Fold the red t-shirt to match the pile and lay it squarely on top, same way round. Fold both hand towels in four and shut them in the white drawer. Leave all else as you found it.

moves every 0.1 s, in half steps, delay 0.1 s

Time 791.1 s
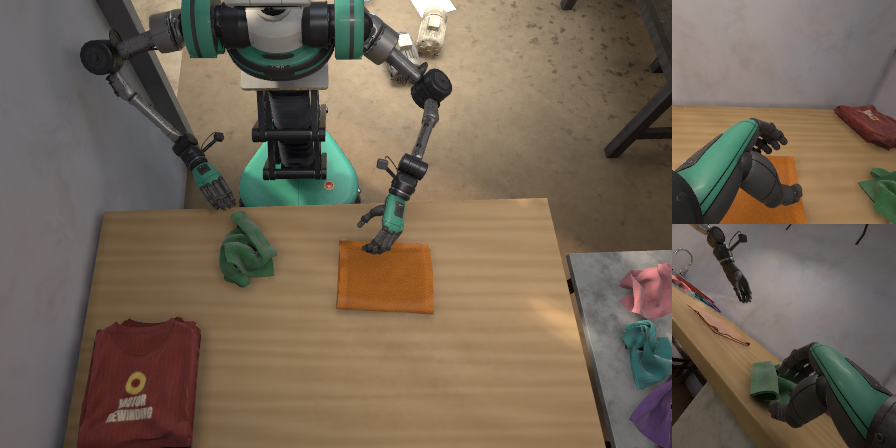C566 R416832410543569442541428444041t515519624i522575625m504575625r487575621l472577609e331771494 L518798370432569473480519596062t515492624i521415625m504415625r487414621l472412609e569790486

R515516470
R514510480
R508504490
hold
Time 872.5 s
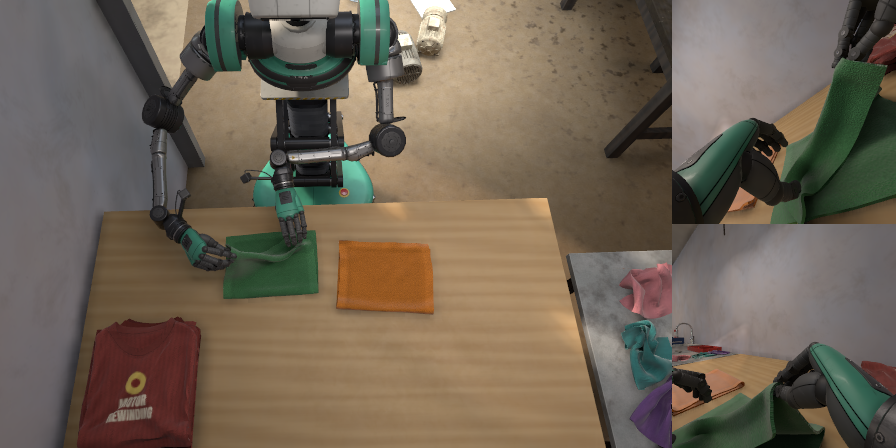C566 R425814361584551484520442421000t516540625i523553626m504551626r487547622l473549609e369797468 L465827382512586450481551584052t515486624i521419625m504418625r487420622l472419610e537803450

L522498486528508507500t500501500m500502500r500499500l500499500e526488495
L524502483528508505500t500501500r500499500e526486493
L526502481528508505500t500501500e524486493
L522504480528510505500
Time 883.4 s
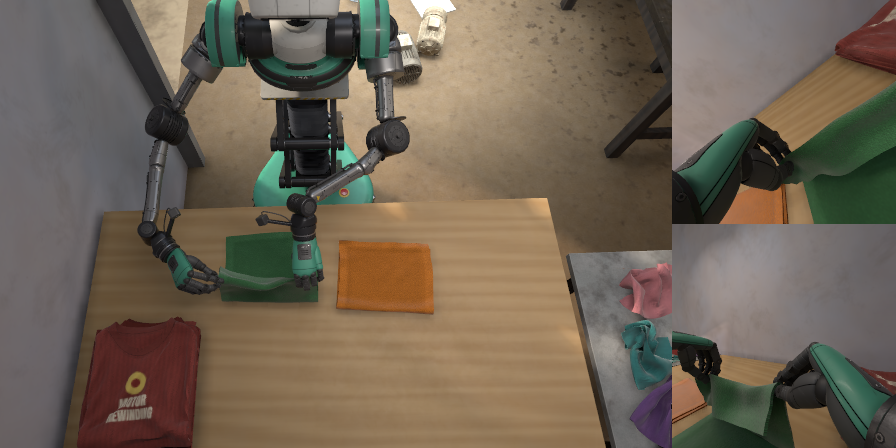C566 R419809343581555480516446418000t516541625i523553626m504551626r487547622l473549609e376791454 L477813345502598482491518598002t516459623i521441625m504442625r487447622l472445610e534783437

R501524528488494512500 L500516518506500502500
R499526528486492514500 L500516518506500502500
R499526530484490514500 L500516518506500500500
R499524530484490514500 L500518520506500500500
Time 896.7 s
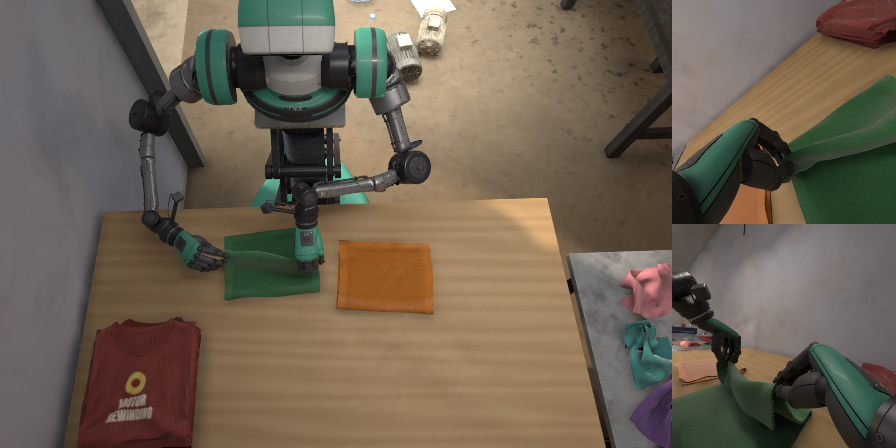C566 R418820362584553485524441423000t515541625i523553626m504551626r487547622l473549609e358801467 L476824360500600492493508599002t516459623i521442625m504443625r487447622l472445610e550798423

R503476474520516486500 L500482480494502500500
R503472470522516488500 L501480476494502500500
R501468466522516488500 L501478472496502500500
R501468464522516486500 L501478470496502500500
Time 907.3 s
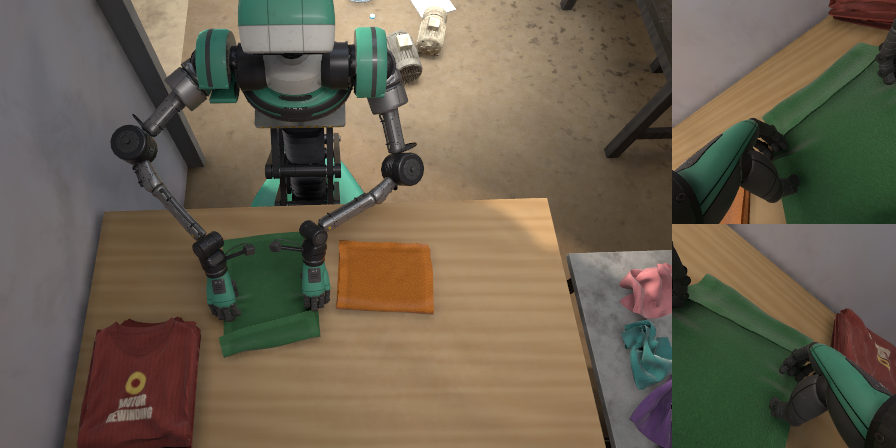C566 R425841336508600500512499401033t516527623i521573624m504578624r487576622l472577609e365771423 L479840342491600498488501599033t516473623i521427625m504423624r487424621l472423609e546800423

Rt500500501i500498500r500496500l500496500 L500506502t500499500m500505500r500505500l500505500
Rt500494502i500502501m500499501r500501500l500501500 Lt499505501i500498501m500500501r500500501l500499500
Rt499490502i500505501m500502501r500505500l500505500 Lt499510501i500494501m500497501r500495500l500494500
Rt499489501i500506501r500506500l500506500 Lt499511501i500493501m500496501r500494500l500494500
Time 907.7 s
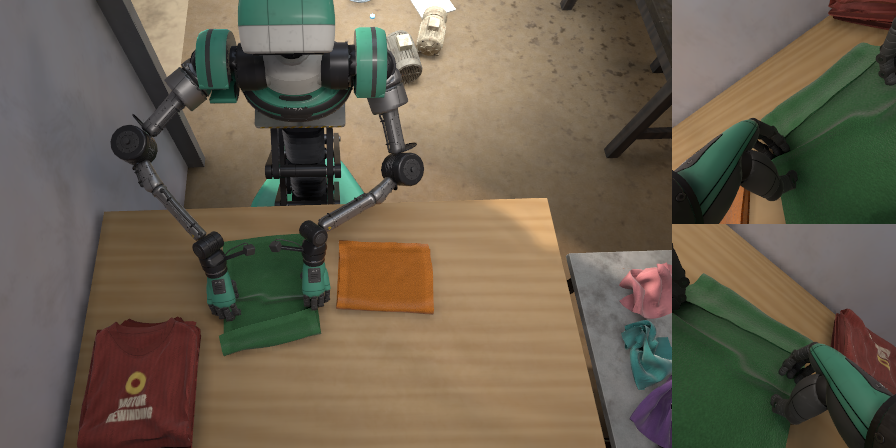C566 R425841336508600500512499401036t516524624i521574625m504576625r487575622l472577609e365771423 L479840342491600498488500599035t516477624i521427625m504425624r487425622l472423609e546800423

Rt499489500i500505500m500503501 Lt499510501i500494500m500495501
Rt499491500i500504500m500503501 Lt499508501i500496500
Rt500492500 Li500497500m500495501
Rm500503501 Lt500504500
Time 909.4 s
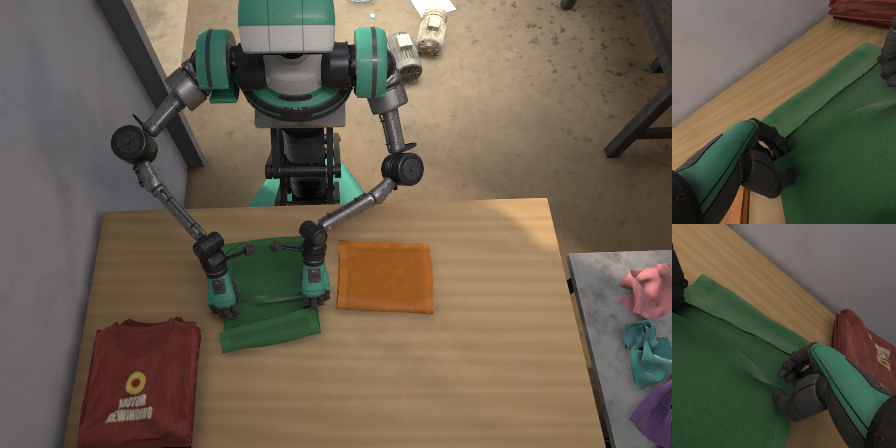C566 R426841335508600500512499401023t516530623i521568625m504570625r487567622l472569609e365771422 L479840342491600498488501599025t515471623i521432625m504431624r487434622l473432609e546800423

Ri500501501l500503500 Lt499506501i500499501m499501501l500496500
Rt499498501i500498501m500497501r500499500l500499500 Lt500501501i500502501m499503501r501500500l499500500
Rt500504500i500499500m500499500r500497500l500497500 Lt500495499i500501500m499500500r500503500l500503500
Rt500511497i500495498m500497499r500496500l500496500 Lt501487497i500505498m500502499r500504500l500504500
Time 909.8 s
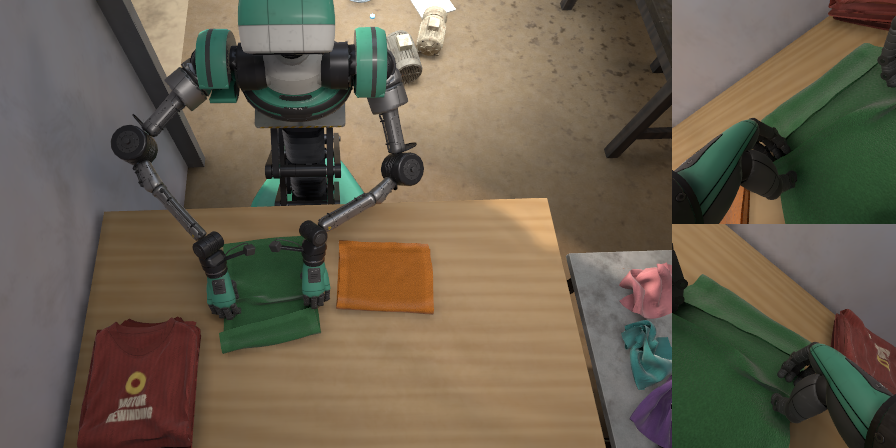C566 R426841335508600500511499401024t516529624i521567626m504568625r487567622l472569609e365771422 L479840342491600498488501599025t515472624i521433625m504432625r488433622l472431609e546800423

Rt501515496i500493498m500496499r500497500l500496500 L500508502t501483496i500508498m500503499r500504500l500504500
Rt501513496 Ll500502500
Ri500496499 Lm500503500
Rt500505499i500496499m500497500r500498500l500499500 Lt500494498i500505499m500503500r500502500l500502500
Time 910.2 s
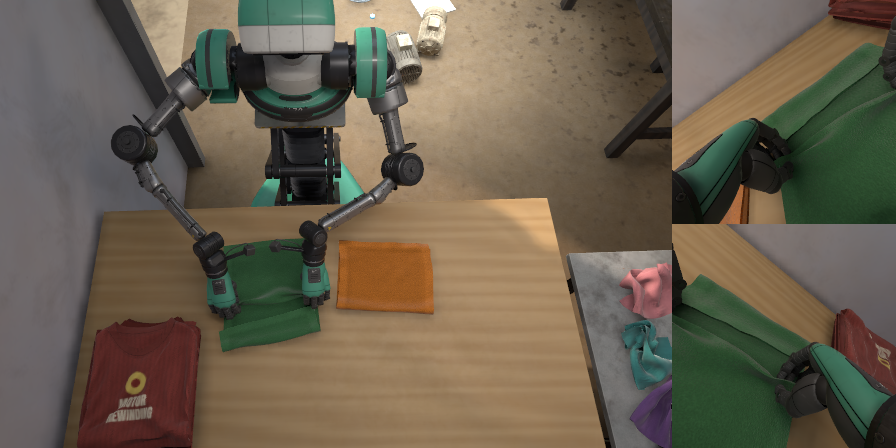C566 R426841335508600500512499401006t517542620i521562624m504565624r487563622l472565609e365771422 L479840342491600498488500599009t516460622i521437624m504435624r488437622l472435609e546800423

L500508502t500494498m500503500r500502500
R498510502i500496499r500498500l500498500 Lt500493498i499506499m500503500r500502500l500502500
Rt500505499i500495499m500498500r500498500 Lm500503500r500502500l500502500
Rm500497500
Rt500505498l500499500 Lt501492497i500506498m500504500r500502500l500502500
Rt500506498i499494499m500497500r500498500l500498500 Li500507498
hold
Ri500494498m500497500 Lt501491497r500501500
Ri500493498m500497500r500499500l500499500
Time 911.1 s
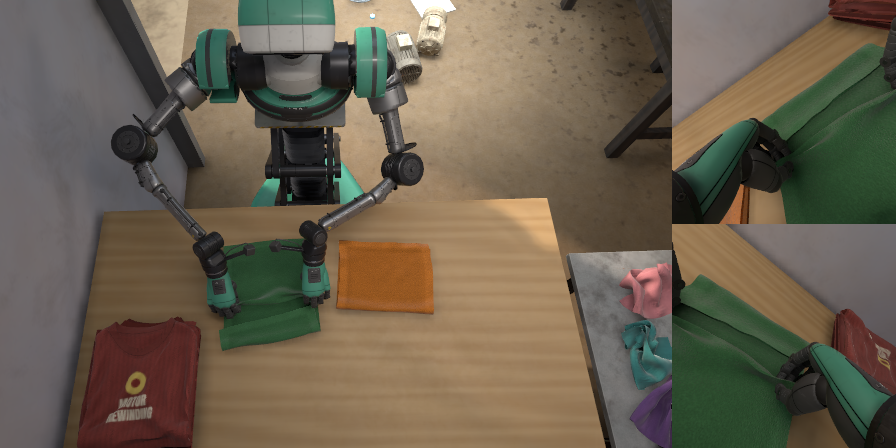C566 R426841335508600500512499401003t517543621i521561625m504562624r487558622l472560609e365771422 L479840342491600498488501599006t516459622i521439625m504438624r488441622l472440609e546800423

Rt500507497 Lr500501500l501501500
Li500507498m501504499
Rr500499500 L500508502
R500508504
Lr500501500
hold
R498510502m500497500l500499500
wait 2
R498500502t500508497 L500500500
R498490502504498500500 L500490500
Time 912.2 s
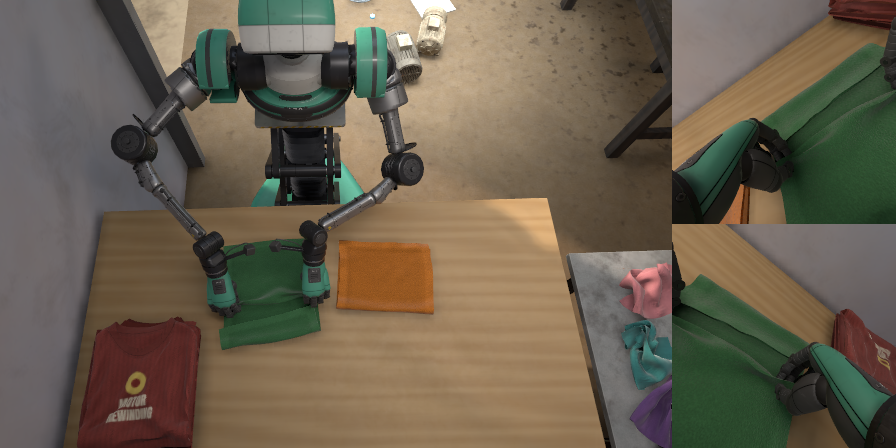C566 R426841336508600500512499401003t516543621i521561625m504561624r487558622l472559609e365771423 L479840342491600498488500599006t516460622i521439625m504439624r488442622l473440609e546800423

R498474502i500493498m500497499 L500476500502500500500
R500460500r500499500 L500462500t500490496
R500450500498502498500i499493498 L500454498498502500500l500501500
R500452500496504498500i499493498 L500454498496504500500
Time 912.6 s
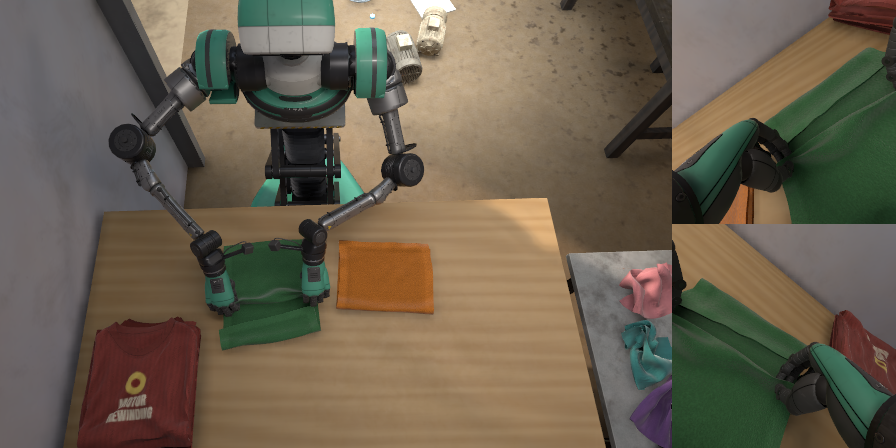C566 R425836336509600502512501401002t517543622i521560625m504560624r487557622l472559609e364769423 L479835342491600499488500599005t516459622i521439625m505440624r488442622l473440609e546798421

R498452498496504500500t500509497 L500454494496504500500
R498454496496504500500l501499500 L500454492496502500500
R498452494496504500500 L500454490496502500500
R498454494i500492497m500497499r500499500l500499500 L500456490496502500500
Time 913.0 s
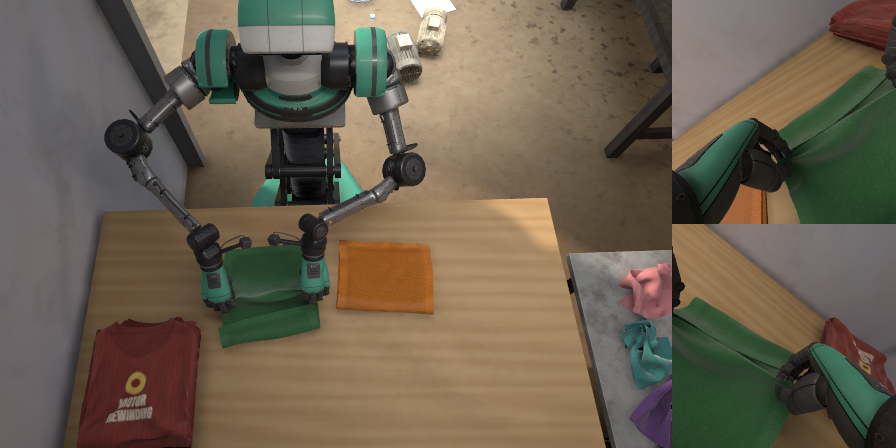C566 R425825335509600498509497400002t516543622i521560625m504560624r487557622l473559609e362766424 L479825340491600496490503599005t516459622i521439625m505439624r488442622l473441609e546796420

R500454494496502500500 L500454490
R498454494496502500500 L498454488498502500500
R498456494496504500500e498480498 L498454488496504500500
R498454492 L500454488e500476484
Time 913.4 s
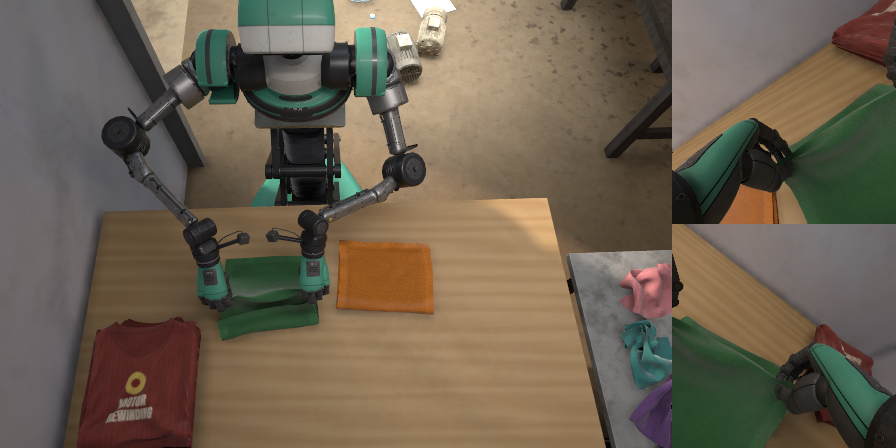C566 R425817333509599496508495400002t516543622i521560625m504560624r487556622l472558609e362763424 L478817338491599495491504600005t516459622i521439625m505439624r488442622l473441609e545792417

R500456492498502500500 L500456488496502500500
R500454492496502500500 L500454486496502500500
R500456492496504500500 L500456484496502500500
R500456490496504500500 L500456484496502500500
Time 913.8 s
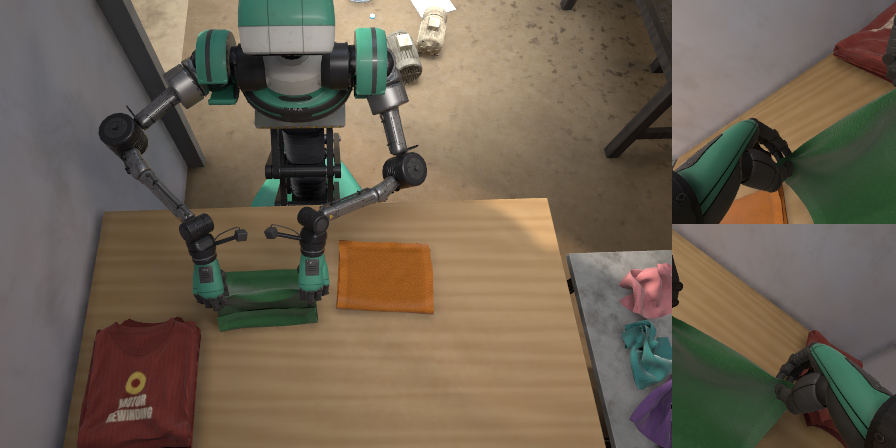C566 R425808331509599493506493400002t516543622i521560625m504560624r487556622l472558609e362760423 L479808335491599492493507599005t516459622i521439625m505439624r488442622l473441609e545788414

R500458488496502500500 L500458482496502500500
R502456484496502500500 L500456480496502500500t500491497
R502458482496502500500 L502458478496502500500
R502458482496502500500 L500458478496502500500
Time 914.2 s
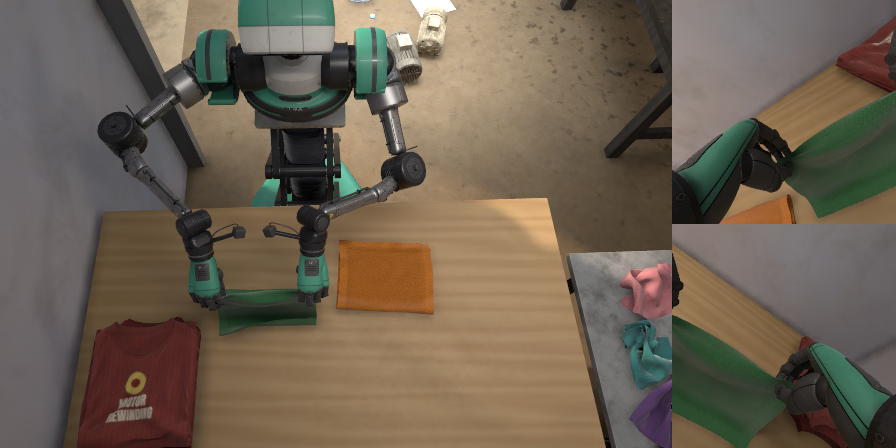C566 R425800329509599491504490401002t516543622i521560625m504560624r487556622l472558609e363758422 L479799331491599490494510599005t516459622i521439625m505439624r488442622l473441609e543784412

R500460480496502500500 L503460476494502500500t500491497i499508498r500501500
R502460478494502500500 L503460476
R502462478 L505462474496500500500t500490496m500503499
R503462476496502500500e514482486 L503462472496500500500l500501500
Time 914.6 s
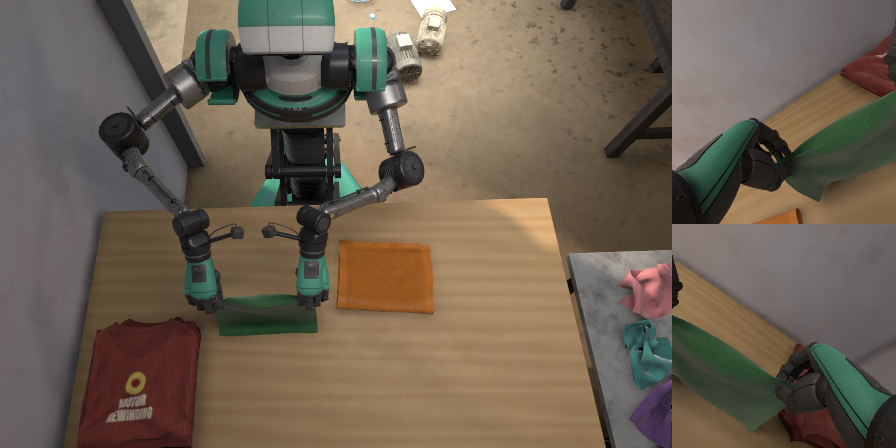C566 R425792324509599487502487401002t516543622i521560625m504560625r487556622l472558609e366756420 L479792326491599487496513599004t516459622i520439625m505439624r488443622l473441609e541780409

R503462474496502500500 L501464470494502500500
R503466474494502500500 L503466472
R502470480 L503470476496500500500
R502478486 L502478482496500500500
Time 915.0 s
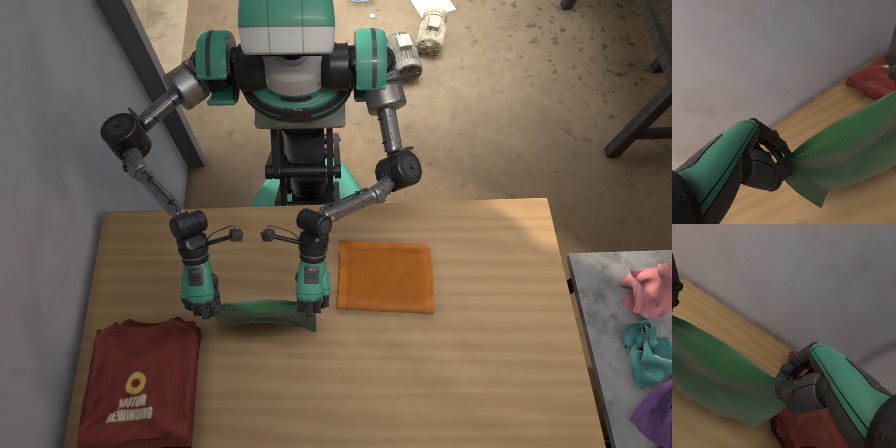C566 R426785319509598484501484401002t516543622i521560625m504560625r487556622l472558609e369753417 L480785320491598485496515599004t516459622i520439625m504439624r488443622l473442609e538775407

R500488492498502500500 L502488490
R502496498
hold
hold
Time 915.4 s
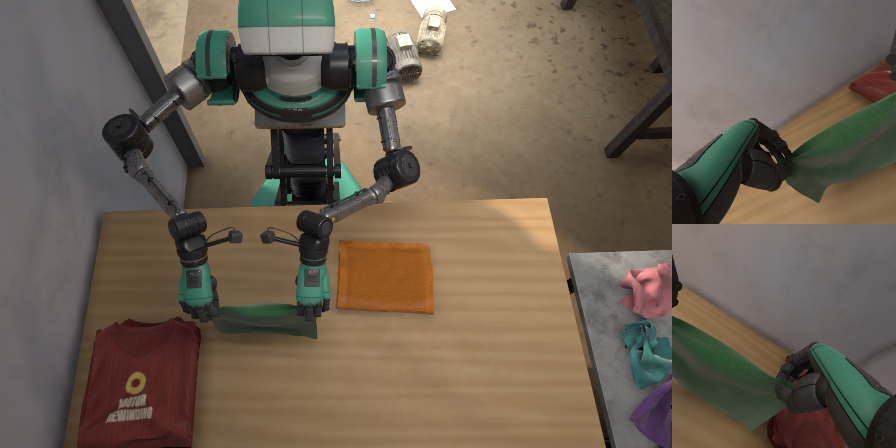C566 R426783317509598483500483401002t516543622i521560625m504560625r487556622l472558609e369753416 L480783318491598483496517599004t516458622i520439625m504439624r488443622l473442609e538774407

hold
hold
hold
hold
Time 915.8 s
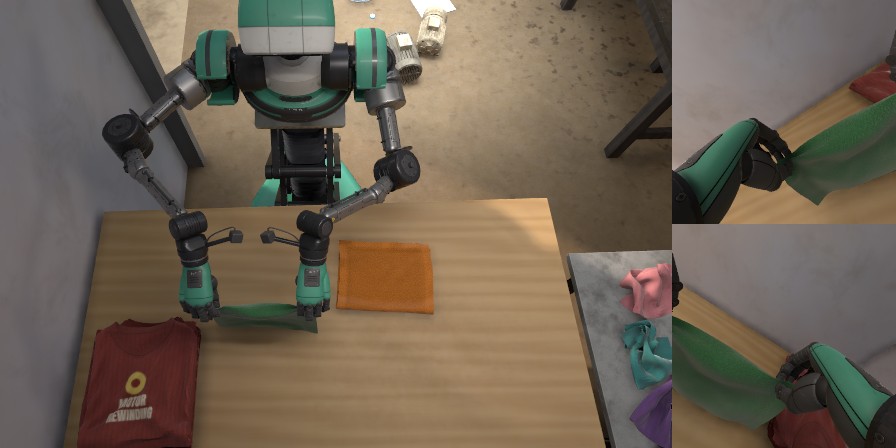C566 R426783317509598483500483401002t516543622i521560625m504560625r487556622l472558609e369753416 L480783318492598483496517599004t516458622i520439625m504439624r488443622l473442609e538774407

hold
hold
hold
B497500500
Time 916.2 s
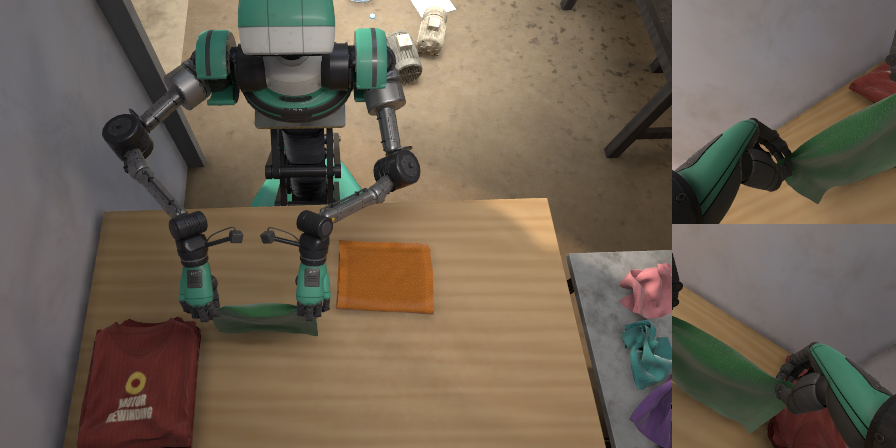C566 R426783317509598483500483401002t516543622i521560625m504560625r487556622l472558609e369753416 L480783318492598483496517599004t516458622i520439625m504439624r488443622l473442609e538774407

B488500500
B474499500
B459499499
B447499499
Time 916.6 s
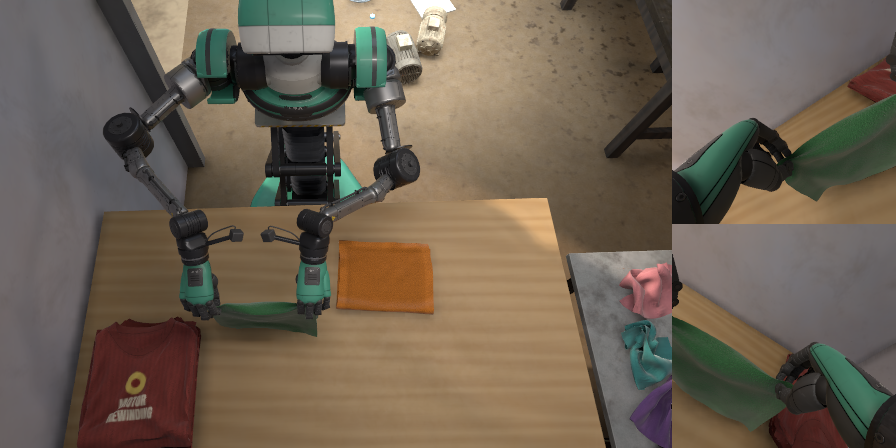C566 R426784325509598484500484401002t516543622i521560625m504560625r487556622l472558609e369753425 L480784326491598484496516599004t516458622i520439625m504439624r488443622l473442609e538774416

B439499499
B434498499
B432498499
B433499499
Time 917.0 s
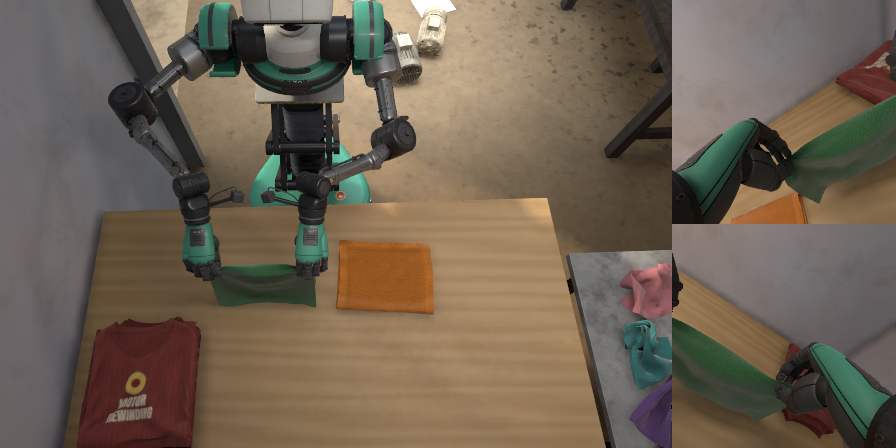C566 R424783349509598483500483401002t516543622i521560625m504560625r487556622l472558609e367753451 L478783349491598483497517599004t516458622i520439625m504439624r488443622l473442609e536774441

B438499500
B446499500
B457499500
B470500499
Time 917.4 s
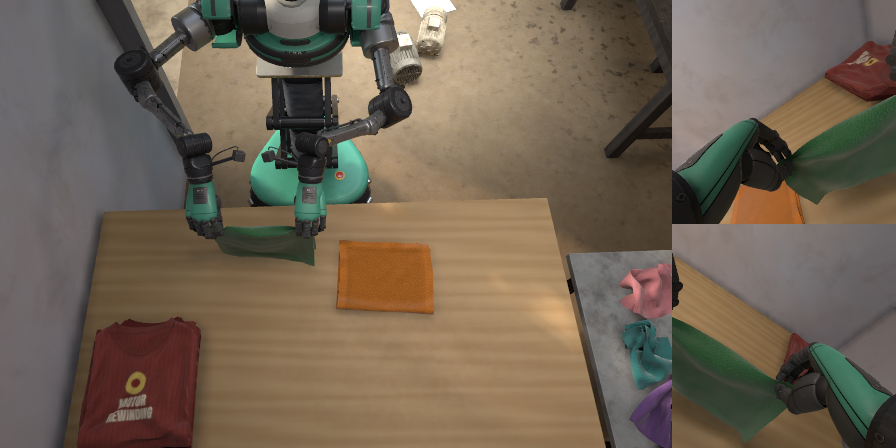C566 R423782373509598483500483401002t516543622i521560625m504560625r487556622l472558609e367753473 L477782374491598482497517598004t516458622i520439625m504439624r488443622l473442609e535774463

B485500499
L500504492502500500500m500504499
L500504492
Li500509497
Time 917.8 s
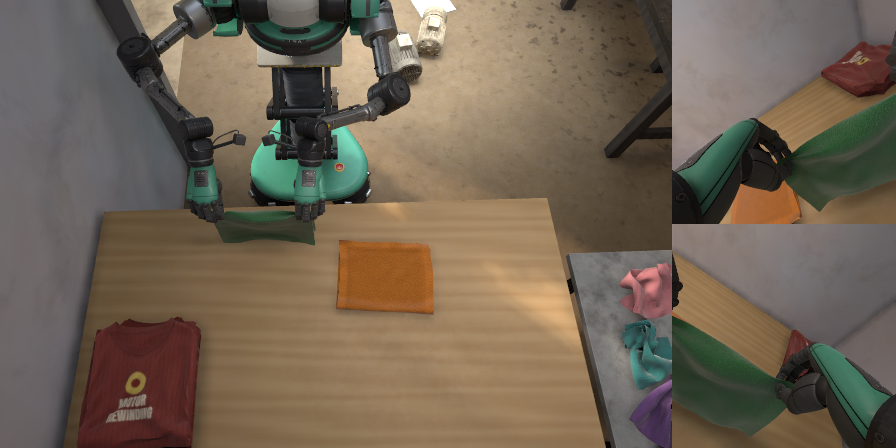C566 R423783378509598483500483401002t516543622i521560625m504560625r487556622l472558609e367753477 L477783379491598483497517599004t516459622i520439625m504440625r488443622l473442609e535774467

Lr500501500
hold
hold
hold
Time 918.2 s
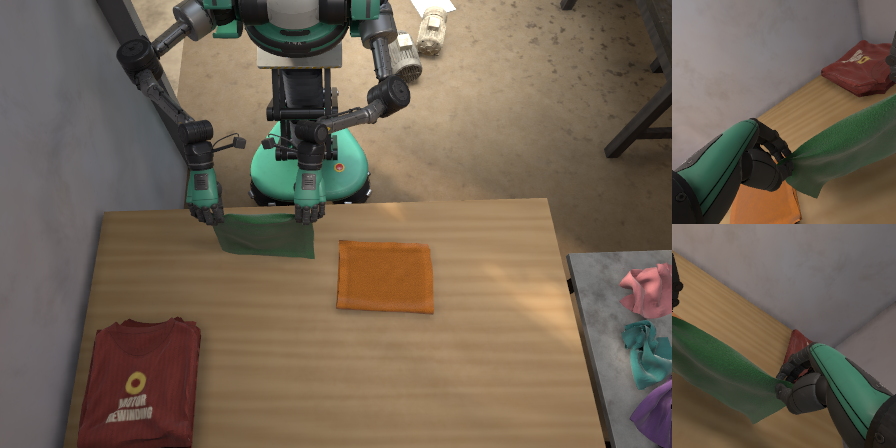C566 R423783378509598483500483401002t516543622i521560625m504560625r487556622l472558609e367753477 L476782379491598483497517599004t516459622i521439625m504440625r488444622l473442609e535774467

hold
hold
hold
hold
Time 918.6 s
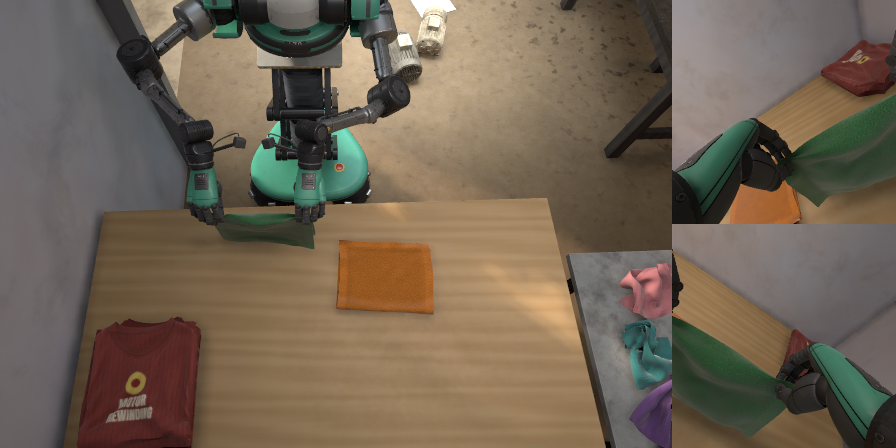C566 R423783378509598483500483401002t516543622i521560625m504560625r487556622l472558609e367753477 L476783379491598483497516599004t516459622i521439625m504440625r488444622l473442609e535774467

hold
hold
hold
R500500512 L500500512
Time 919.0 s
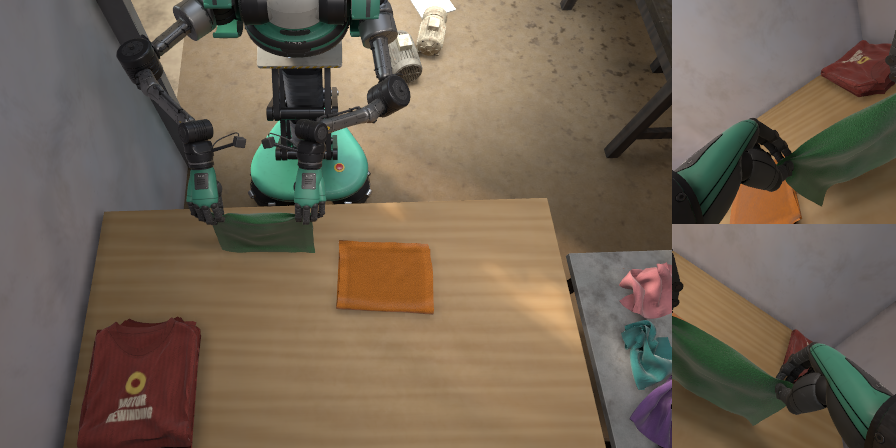C566 R423783378509598483500483401002t516543622i521560625m504560625r487556622l472558609e367753477 L476783379491598483497516599004t516459622i521439625m504440625r488444622l473442609e535774467

R502500526498500500500 L502500528498500500500
R501500544496500500500 L501500544496500500500
R501500554494500500500 L501500556494500500500
R501502560494500500500 L501502562494500500500
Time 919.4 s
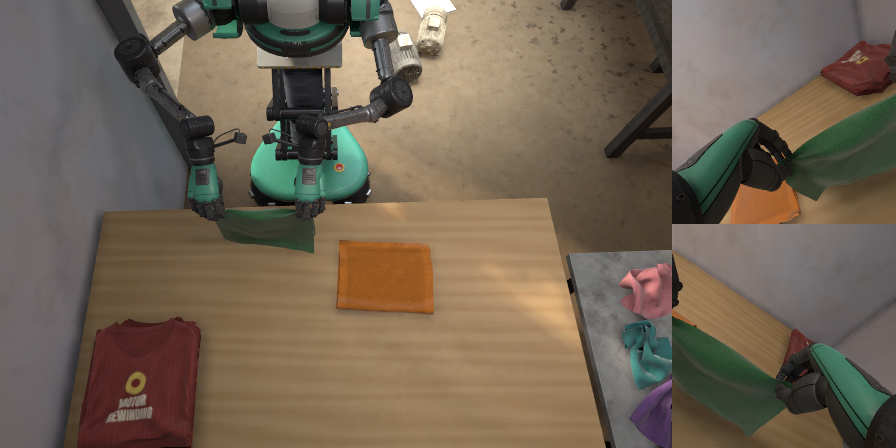C566 R423783384509598482500482402002t516543622i521560625m504560625r487556622l472558609e362754481 L477783384491598481497518598004t516459622i521439625m504440625r488444622l473442609e539778469

R501504562494500500500 L503504562494498500500
R501506562494500500500 L503506560494498500500
R501508560494500500500 L501508560494500500500
R501508560494500500500 L499508562494500498500
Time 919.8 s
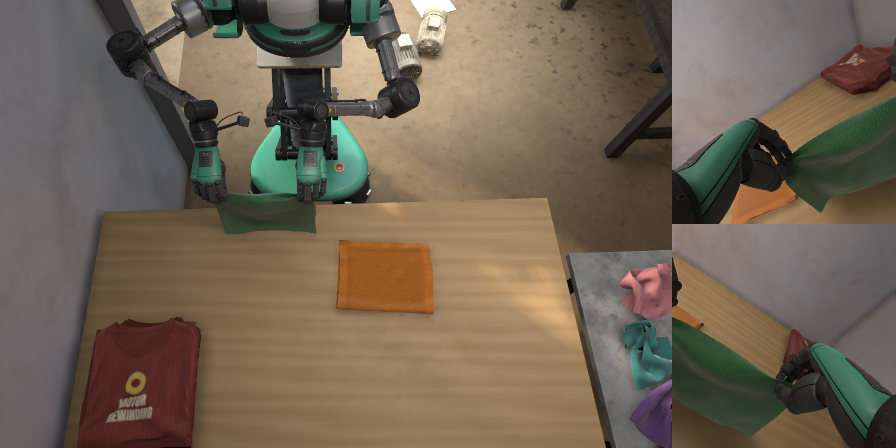C566 R423784396509597477499477403002t516543622i521560625m504560625r487556622l472558609e355755489 L477784396491597476496523597004t516458622i521439625m504440625r488444622l473442609e545784473

R499508560494500500500e473498538 L501508562494500498500e526514516
R499508560 L501510560494500500500
R499510558496500500500 L499510560496500500500
R499512560 L499512558498498500500
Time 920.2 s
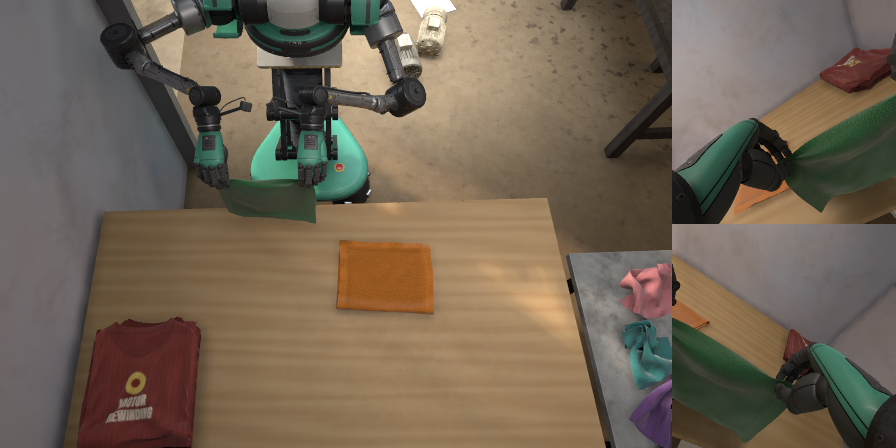C566 R423785407509596473499473404002t516544622i521560625m504560625r487556622l472558609e350755496 L477786408492596472496528596004t516458622i521439625m504440625r488444622l473442609e550787476

R497514558498500500500 L499514558
R497516558498500500500 L499518558498500500500
R499520556 L499520556
R499528552498500500500 L499526550498500500500
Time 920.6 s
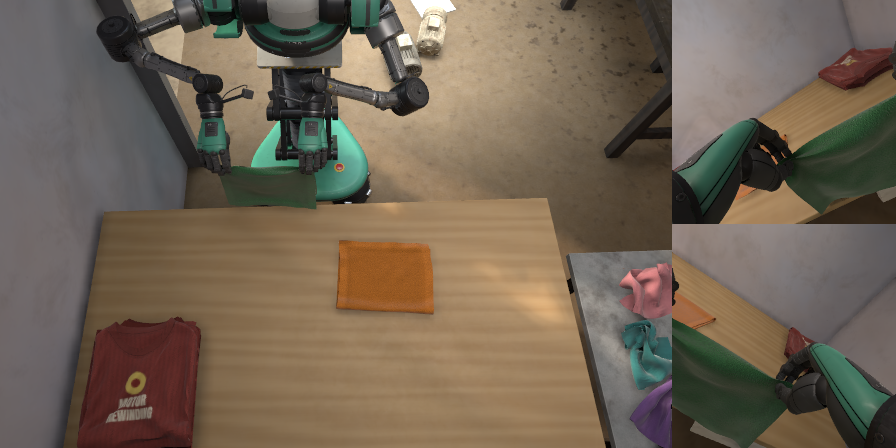C566 R423789419509595471499471404002t516544622i521560625m504560625r487556622l472558609e346756503 L476789420492595470496530595004t516458622i521439625m504440625r488444622l473442609e553791480

R499534542 L499534542498500500500e516514518
R500546526498500500500 L500546528e518514520
R502554512 L500554512
R502560504 L500558502
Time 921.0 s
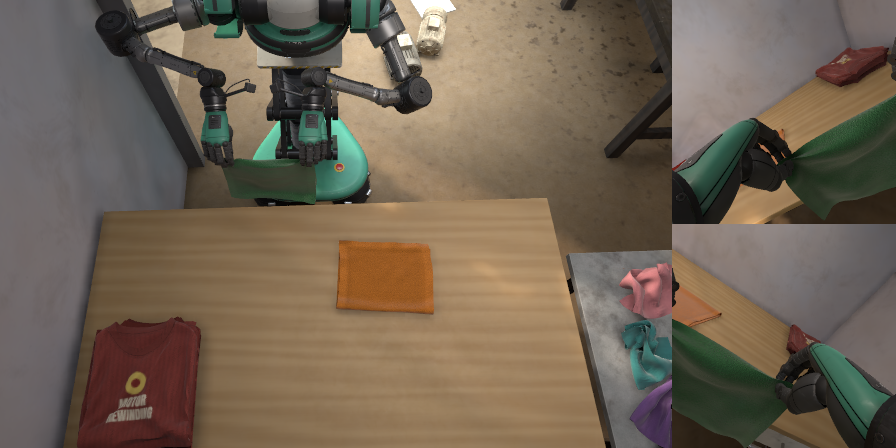C566 R423796426509595469499469405002t516544622i521560625m504560625r487556622l472558609e344759508 L476796427492595469496531595004t516458622i521439625m504440625r488444622l473442609e556794484

R500558498502500500500 L500556498
R500546480506500500500 L500546482504500500500
R501532462508500500500e512500470 L501534464508500500500
R501520448508500500500e519498462 L501520448510500500500
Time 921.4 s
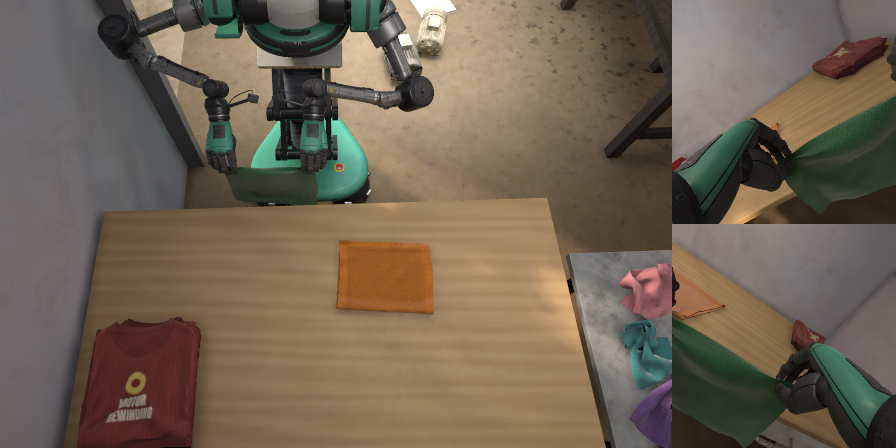C566 R423807423509596472499472404002t516544622i521560625m504560625r487556622l472558609e345761505 L476807424492595471496528596004t516458622i521439625m504440625r488444622l473442609e557797487

R501512440508500500500 L501514442508500500500
R501510440508500500500 L501508440506500500500
R501508442506498500500 L501510440506502500500
R501510442506498502500 L501510440506502500500
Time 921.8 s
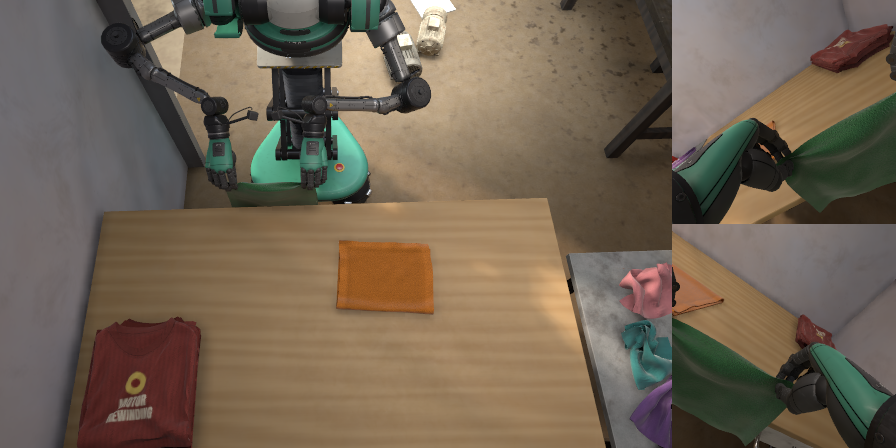C566 R423810413509597477499477403002t516544622i521560625m504560625r487556622l472558609e350762497 L477810414492597476496524597004t516458622i521439625m504440625r488444622l473442609e553795484

R501512442506500500500 L501514442506500500500e484488482
R503516442508500500500 L501516444508500500500
R501520444510500500500 L501522444510500502500
R501524444510498500500 L501524444510502502500
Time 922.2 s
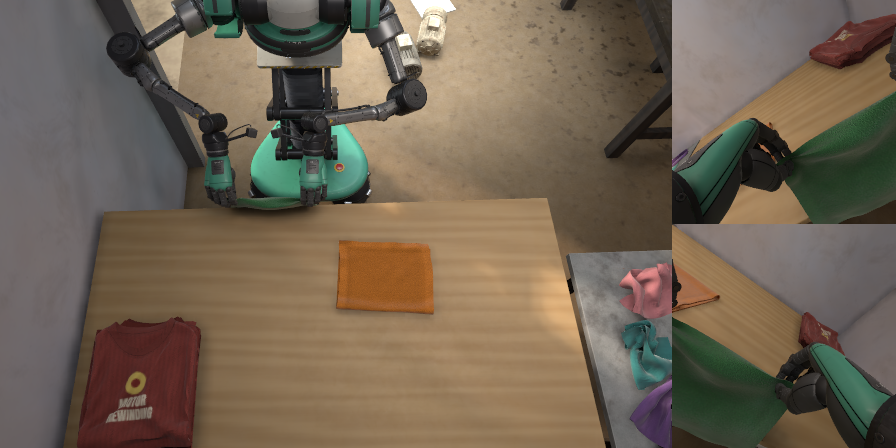C566 R423813402509598483500482402002t516543622i521560625m504560625r487556622l472558609e355763489 L477813403492598482497518598004t516459622i521439625m504440625r488444622l473442609e549793480

R501526446510500500500 L501528446510502500500
R501528448510500500500e535502463 L501528448510500500500
R501530448510500500500e537502463 L501530450510500500500
R501532448508498500500e539504465 L501532450510500500500
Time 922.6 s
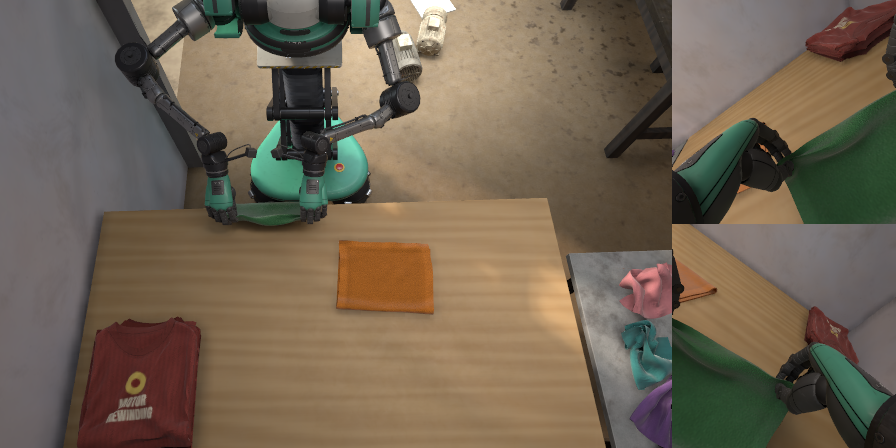C566 R423819391509599491501490400002t516543622i521560625m504560625r487556622l472558609e362764482 L477819392492599490497510599004t516459622i521439625m504440625r488444622l473442609e543792476

R503530452508498500500 L501530450508502500500
R503524460506500500500 L501526460506500500500
R500518472504500502500 L500518472504500500500
R500510484502500500500 L500508486
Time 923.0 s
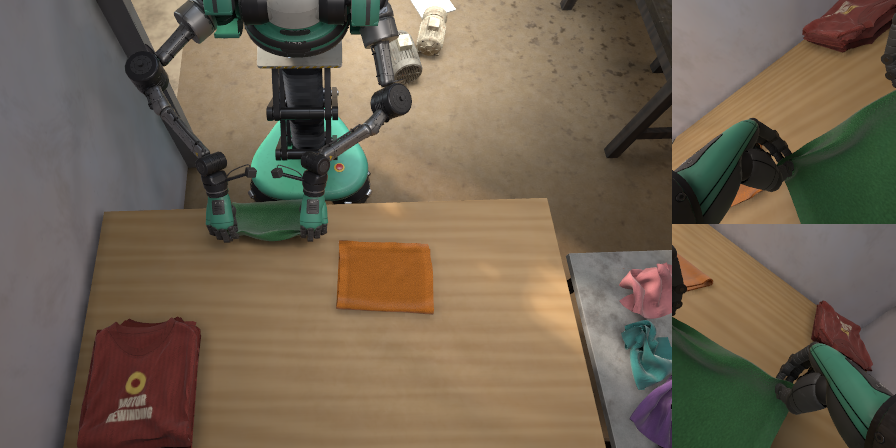C566 R424825382509600496501496400002t516543622i521560625m504560624r487556622l472558609e369765476 L477825383492600496498504600004t516459622i521440625m504440624r488444622l473442609e537790473

R500502494500500500500
hold
R500498502
hold
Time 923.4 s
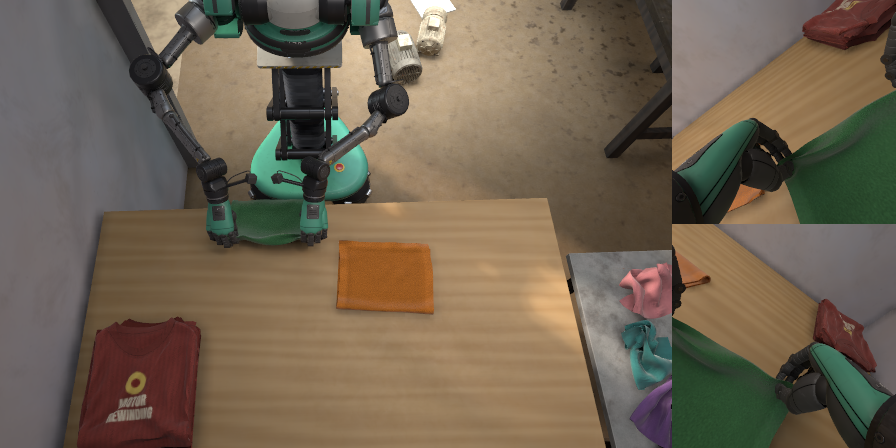C566 R424826381509600497502497400002t516543622i521560625m504560624r487556622l472558609e370766476 L477826382492600496498504600004t516459622i521440625m504440624r488444622l473442609e537789473

L500500500
hold
hold
hold
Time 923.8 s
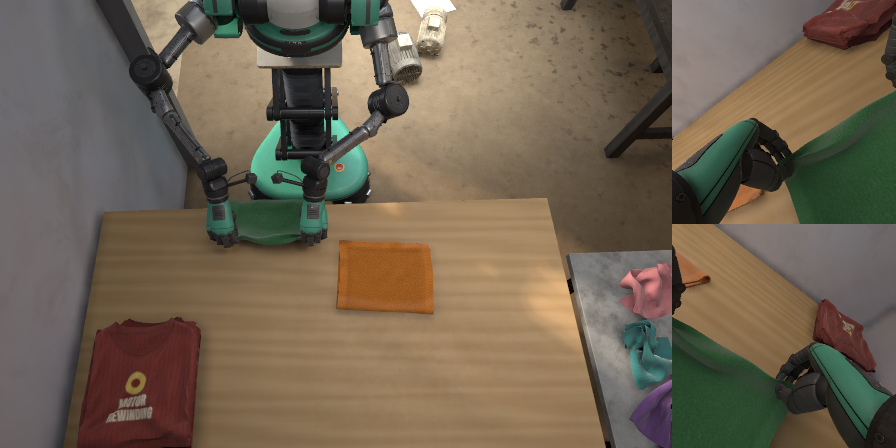C566 R424826381509600497502496400002t516543622i521560625m504560624r487556622l472558609e370766476 L477826382492600496498504600004t516459622i521440625m504440624r488444622l473442609e537790473

hold
hold
hold
hold
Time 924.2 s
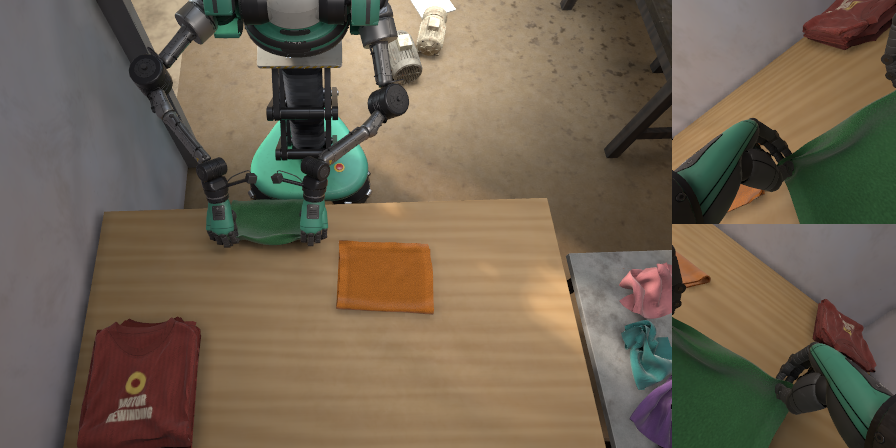C566 R424826381509600497502496400002t516543622i521560625m504560624r487556622l472558609e370766476 L477826382492600496498504600004t516459622i521440625m504440624r488444622l473442609e537790473

hold
hold
hold
hold
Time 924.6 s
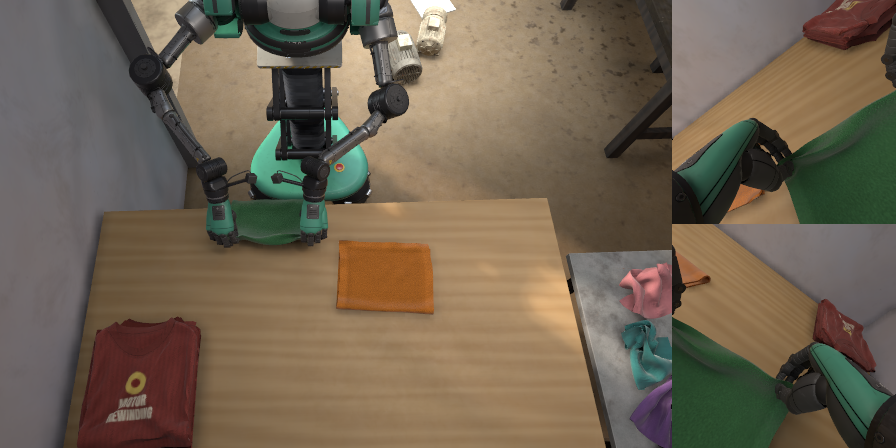C566 R424826381509600497502496400002t516543622i521560625m504560624r487556622l472558609e370766476 L477826382492600496498504600004t516459622i521440625m504440624r488444622l473442609e537790473

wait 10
R500504498504500500500 L500504498504500500500
R500510496508500500500 L500510496508502502500
R500518492514500500500 L500516492514502502500
R500524490518498500500 L500522490518502500500
